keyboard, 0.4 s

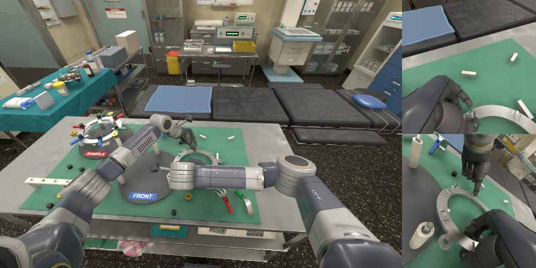R -38 559 331, 0 100 0, 22 0 97, 13, tips 15 33 125, 24 61 126, 6 61 126, -10 40 66, -21 39 59. L -30 561 509, 47 85 -26, -12 -23 -97, 12, tips 15 -28 125, 15 -66 126, 7 -44 74, -10 -40 66, -22 -39 59. Base. Camera 606, 0 68 73, 100 0 0

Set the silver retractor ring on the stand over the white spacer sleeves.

R> x13 L> f14 w1 x12 thumb 0 -5 0 index 0 6 0
